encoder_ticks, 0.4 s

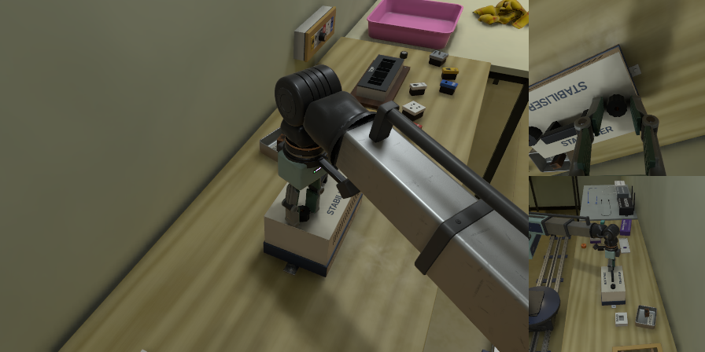R joints 30 98 132 132 0 -98 -9, 671 -356 120, 0 0 -100, 35 94 0, 37. Torso joints 552. Camera 488 101 639, 37 -65 -67, -88 -47 -3
2387,3168,132,132,2045,928,1943,37,552

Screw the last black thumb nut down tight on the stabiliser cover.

2388,3168,132,132,2048,930,1379,37,552
